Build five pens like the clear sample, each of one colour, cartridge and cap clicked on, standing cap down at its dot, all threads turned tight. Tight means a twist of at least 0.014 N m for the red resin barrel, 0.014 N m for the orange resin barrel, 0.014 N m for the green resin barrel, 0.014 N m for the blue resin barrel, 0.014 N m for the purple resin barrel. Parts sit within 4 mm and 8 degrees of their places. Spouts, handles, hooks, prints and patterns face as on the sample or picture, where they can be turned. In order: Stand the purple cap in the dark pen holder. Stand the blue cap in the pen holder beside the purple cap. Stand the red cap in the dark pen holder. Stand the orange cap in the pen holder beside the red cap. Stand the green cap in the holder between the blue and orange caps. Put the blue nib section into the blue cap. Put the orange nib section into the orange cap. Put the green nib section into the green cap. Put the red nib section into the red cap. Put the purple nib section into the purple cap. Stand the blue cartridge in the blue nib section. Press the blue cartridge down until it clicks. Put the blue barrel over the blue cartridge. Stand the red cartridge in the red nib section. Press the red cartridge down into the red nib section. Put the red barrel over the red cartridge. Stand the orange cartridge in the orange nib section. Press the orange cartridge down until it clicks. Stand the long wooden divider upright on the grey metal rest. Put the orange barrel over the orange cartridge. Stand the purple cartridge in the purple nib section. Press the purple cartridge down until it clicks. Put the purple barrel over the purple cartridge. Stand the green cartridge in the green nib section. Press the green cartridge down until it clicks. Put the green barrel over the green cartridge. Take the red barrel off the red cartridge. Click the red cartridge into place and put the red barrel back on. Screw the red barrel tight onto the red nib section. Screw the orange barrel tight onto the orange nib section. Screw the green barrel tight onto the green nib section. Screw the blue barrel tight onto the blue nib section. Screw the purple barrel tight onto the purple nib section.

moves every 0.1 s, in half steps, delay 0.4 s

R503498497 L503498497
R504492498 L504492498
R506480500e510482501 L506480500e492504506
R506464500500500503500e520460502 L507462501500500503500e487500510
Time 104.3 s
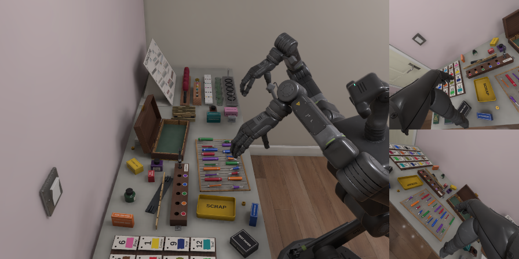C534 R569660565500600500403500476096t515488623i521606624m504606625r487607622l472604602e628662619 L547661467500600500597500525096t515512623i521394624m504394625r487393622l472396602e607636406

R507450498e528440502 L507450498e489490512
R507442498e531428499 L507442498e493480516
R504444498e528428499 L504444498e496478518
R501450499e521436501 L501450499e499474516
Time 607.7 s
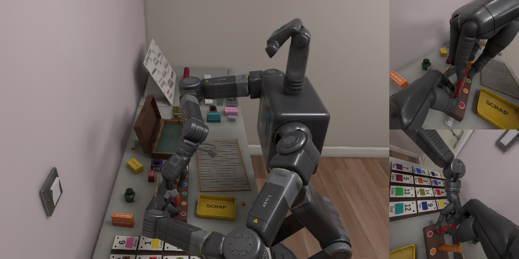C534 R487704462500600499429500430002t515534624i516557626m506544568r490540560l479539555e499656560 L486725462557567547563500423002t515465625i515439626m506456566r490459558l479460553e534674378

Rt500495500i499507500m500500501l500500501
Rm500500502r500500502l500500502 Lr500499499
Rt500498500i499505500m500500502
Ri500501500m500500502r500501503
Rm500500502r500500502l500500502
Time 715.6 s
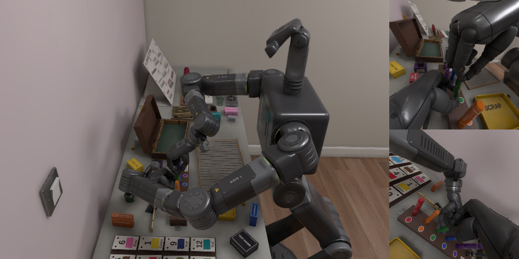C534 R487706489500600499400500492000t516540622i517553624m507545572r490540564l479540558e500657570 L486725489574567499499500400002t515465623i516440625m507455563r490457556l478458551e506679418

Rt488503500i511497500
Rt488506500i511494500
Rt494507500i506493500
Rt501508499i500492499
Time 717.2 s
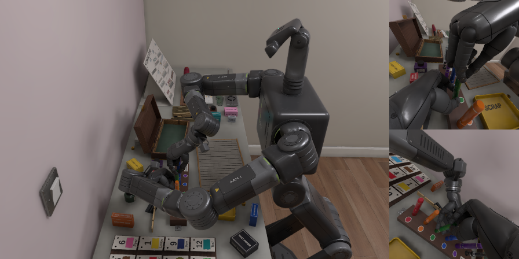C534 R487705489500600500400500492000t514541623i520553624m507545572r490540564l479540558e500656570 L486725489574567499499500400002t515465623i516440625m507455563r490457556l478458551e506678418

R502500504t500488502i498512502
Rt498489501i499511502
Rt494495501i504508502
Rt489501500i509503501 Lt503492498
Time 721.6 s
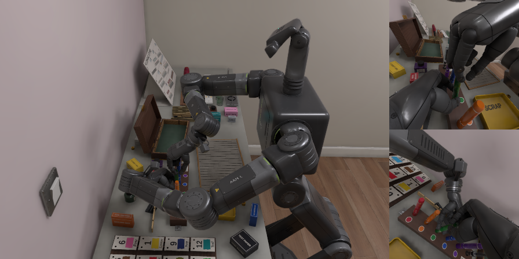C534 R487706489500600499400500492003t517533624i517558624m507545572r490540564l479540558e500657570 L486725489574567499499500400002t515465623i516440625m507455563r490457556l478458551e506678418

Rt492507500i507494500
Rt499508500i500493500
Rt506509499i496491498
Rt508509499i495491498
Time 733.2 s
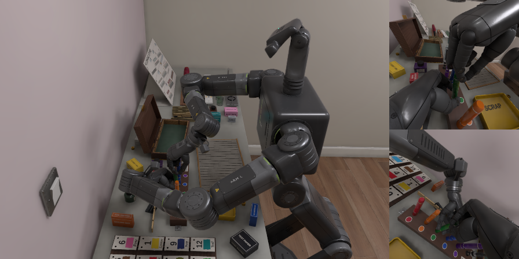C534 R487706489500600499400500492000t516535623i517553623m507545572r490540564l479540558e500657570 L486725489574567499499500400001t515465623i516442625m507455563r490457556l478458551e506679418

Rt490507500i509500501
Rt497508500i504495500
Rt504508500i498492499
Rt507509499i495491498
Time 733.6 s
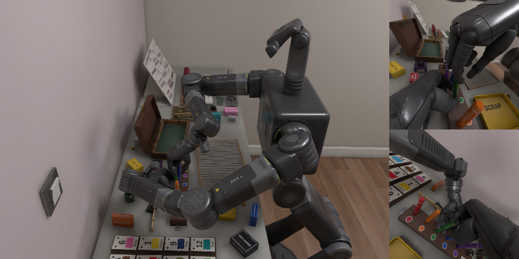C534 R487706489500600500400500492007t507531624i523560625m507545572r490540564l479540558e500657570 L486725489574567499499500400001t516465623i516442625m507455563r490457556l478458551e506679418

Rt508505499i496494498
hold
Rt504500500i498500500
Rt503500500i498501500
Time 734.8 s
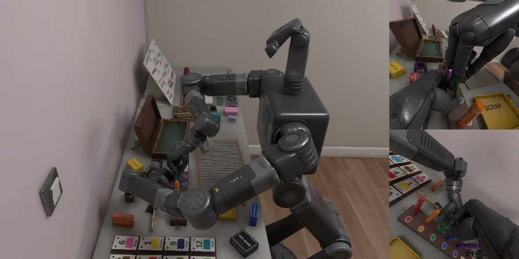C534 R487706489500600499400500492000t513541623i518552623m507545572r490540564l479540558e500657570 L486725489574567499499500400001t516465623i516442625m507455563r490457556l478458551e506679418

R502498504t502490502i498512502
Rt500492501
hold
hold
Rt499500500i499508502 Lt501494498
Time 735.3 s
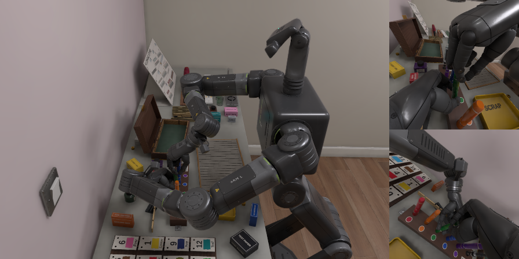C534 R487706489500600499400500492000t516535623i517555623m507545572r490540564l479540558e500657570 L486725489574567499499500400001t516464623i517442625m507455563r490457556l478458551e506679418

Rt500500501i500501500
Ri499506502m499500501r500500501l500499501
Rt500500501i498508502m499499503r500500502
Rt500499500i498512503 Lt500496499i500509497
Ri497513503m500499501 Lt500498500i500503499
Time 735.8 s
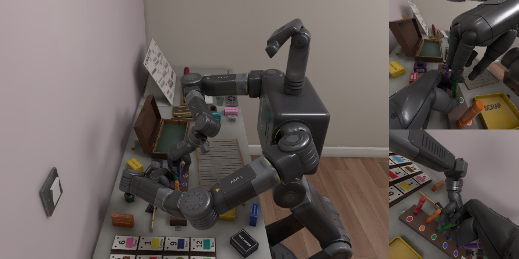C534 R488706489500600499400500491006t515529624i517556624m507545572r490540564l479540558e500657570 L487725489574567499499500400000t516464623i517442625m507455563r490457556l478458551e506679418

Ri497514503 Lt500501500i500499500
Ri497514502 Lt500501500i501499500
Ri497514502 Lt500502500i500499500
Ri497513501 Lt500503500i500499500
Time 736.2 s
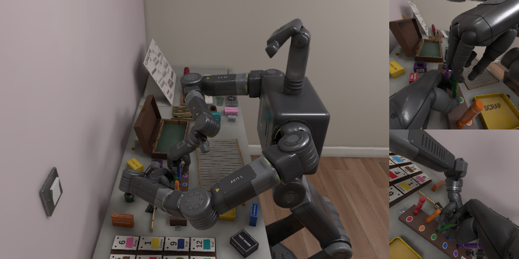C534 R488706489500600499400500492007t515529625i517558624m506544574r490540566l478539559e500657570 L487725489574567499499500400000t516464623i517442625m507455563r490457556l478458551e506679418

Ri499503500 Lt500503500i500498500
Ri501495499
Ri501492499 Li500497500m500501502r500501502l500501501
Rm500500501 Lt500502501i499497500m500501506r500503503l500501503
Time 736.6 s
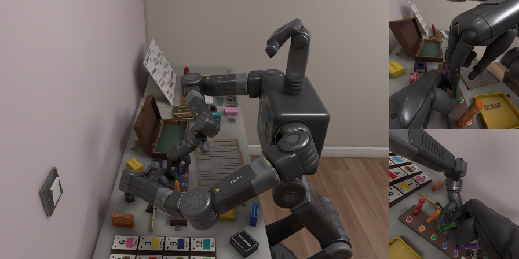C534 R487706489500600500400500492014t515528624i514571626m506544574r490540566l478539559e500657570 L486725489574567499499500400003t516466623i517439626m507455563r490457556l478458551e506679418

Lt499503501i498498500m500502507r500501503l500502503
R501490501i500498500 Lm499501507r500501506l501502506
R501480501 Li499499500m499500503l501501503
R499462501 L499494501m500500502
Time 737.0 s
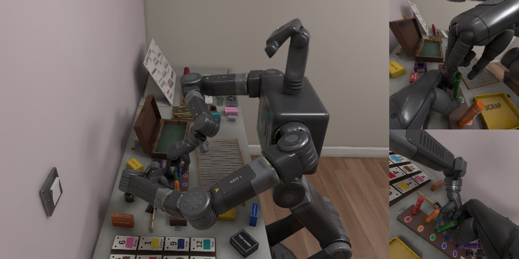C534 R487706489500600500400500492013t515528624i515568626m506543574r490540566l478539559e500657570 L486725489574567499499500400007t516468623i517437626m507456564r490458557l478458551e506679418

R497448503 L496492502t500501500m500500502r500500502l500500502
R497456503 L490486502r500500502
L486480500m500500502r500500502
L477470500m500499502l501500501
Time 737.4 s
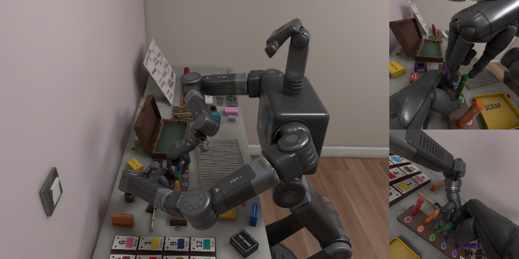C534 R487704489500600500400500492012t515528624i515566626m506543575r490540566l478539559e500655570 L486725489574567499499500400010t515471624i515435626m506457571r490459563l478460556e506678418

L472464501r500501501l501500501
L479472502
hold
Ll500500501
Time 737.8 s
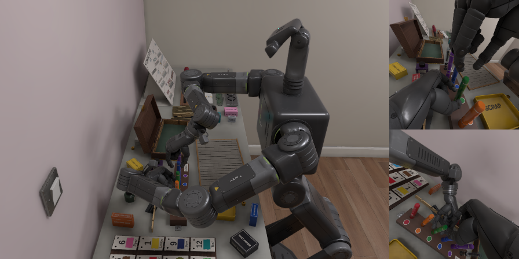C534 R486698490500600500400500492011t515528624i515565626m506543575r490540566l478539559e500653570 L484722489574567499499500400011t515472624i515434626m506458573r490459565l478461558e505677420

hold
hold
hold
hold
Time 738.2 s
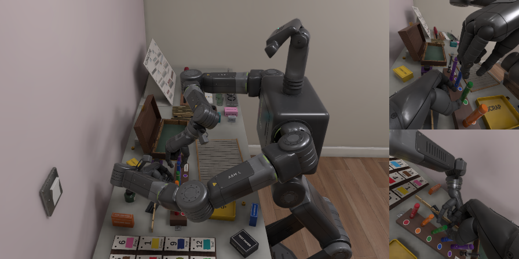C534 R486698490500600500400500492011t515528624i515565626m506543575r490540566l478539559e500653570 L480718489574567499499500400011t515472624i515434626m506457574r490460566l479461559e503675422

R503482506 L499484504
R503468517e502476516 L496470513
R507464545 L488458536
R510478571501500499500 L486462558
R510508565 L496492565
R507534542 L512528553e497510541
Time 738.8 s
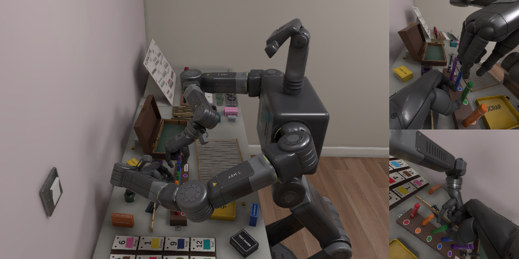C534 R486696490500600500400500492011t515528624i515565626m506543575r490540566l478539559e500651571 L480716489574567499499500400011t515472624i515434626m506457574r490460566l478461560e503674422

R505534515 L523546528e505520518
L520534508503500500500e506516503
L513516498e506510497
L507506498e501506499
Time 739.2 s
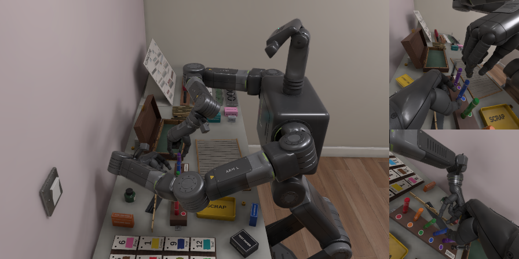C534 R488694501500600500400500492011t515528624i515565626m506543575r490540566l478539559e503651582 L478712500574567499499500400011t515472624i515434626m506457574r490460566l478461560e501673431

hold
hold
R501498501
L501498499
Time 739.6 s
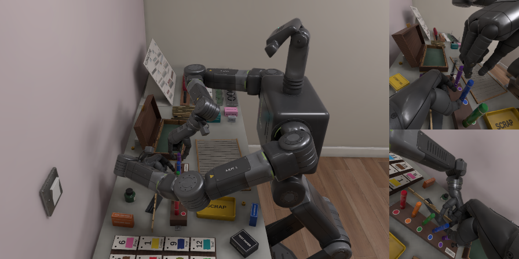C534 R488697502501600500400501492011t515528624i515565626m506543575r490540566l478539559e503652583 L481719502575567499499501400011t515472624i515434626m506457574r490460566l478461560e502675431

hold
L501498496
hold
hold
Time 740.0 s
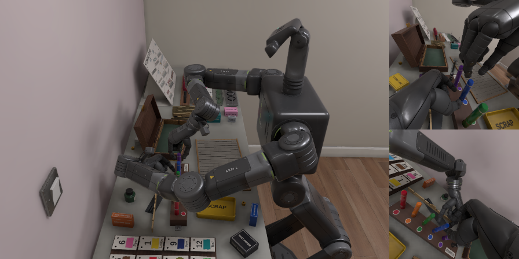C534 R488698502501600500400501492011t515528624i515565626m506543575r490540566l478539559e503652583 L481719502574567500499501400011t515472624i515434626m506457574r490460566l478461560e502675431

hold
R500514497 L514510500499500501500
R500530497499500501500 L525522499
R500536497 L532530498
R501528499 L528526499
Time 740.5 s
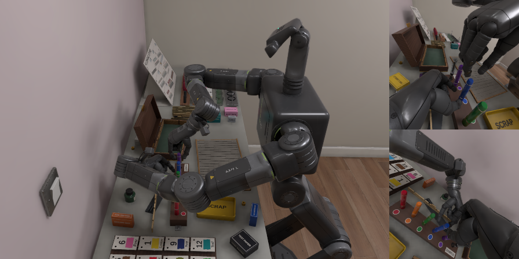C534 R488698502501600500400501492011t515528624i515565626m506543575r490540566l478539559e503652583 L481719502574567500499501400011t515472624i515434626m506457574r490460566l478461560e502675431

R501516499 L520516500
hold
hold
hold
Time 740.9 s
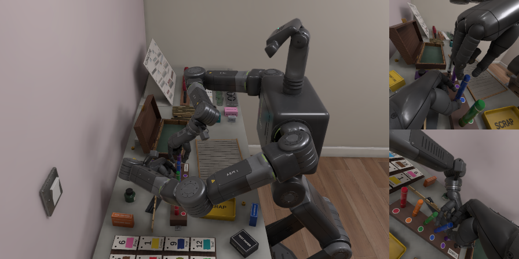C534 R487704502500600500400500492011t515528624i515565626m506543575r490540566l478539559e504656583 L486724501574567499499500400011t515472624i515434626m506457574r490460566l478461560e504679428

Rt500504500i501494500 Lt500495500i500506500
hold
Rt500504500i501494500 Li501506500
Rt499504500i500494500 Lt500496500i501506500
Rt499504500i500494500 Lt500497499i501504499
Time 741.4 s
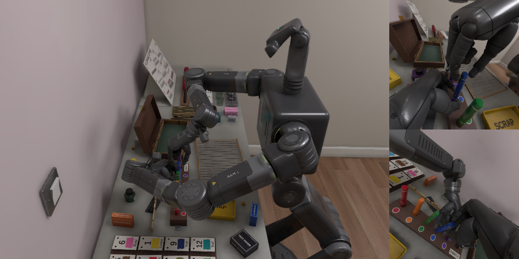C534 R487705502500600500400500492010t515529624i515565626m506543575r490540566l478539559e504657583 L487725502574567499499500400010t515471624i515435626m506457574r490460566l478461560e504679427

Rt500503499i500496498m500500499 Lt500493498i501508497m500500498r500499498l501500498
Rt501507498i501493497m500500497r500500498l501501499 Lt500492497i501509496m500500497r500500497
Rt502512496i502489495r500500497l501500497 Lt500490497i501510497l501500497
Rm500500497 Lm500500497r500500497
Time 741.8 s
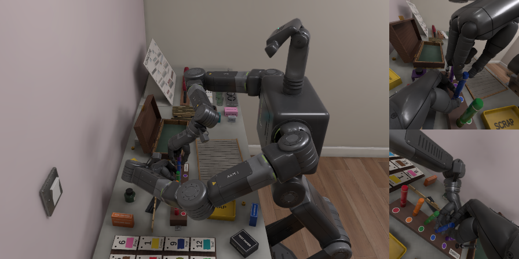C534 R487705502500600500400500492004t515532625i516559626m506543575r490540566l478539559e504657583 L487725502574567499499500400004t515468625i516440626m506457574r490460566l478461560e504679427

Ri502488496m500500497r500500497l501500497 Lt501491498m500500497r500500497l501500498
Rm500500497r500500497l501500498 Lm500500497l500500498
Rm500500497l500500498 Lt501490497i502510497m500500497r500500497l500500498
Rm500500497r500500497l500500498 Lm500500497l500500498
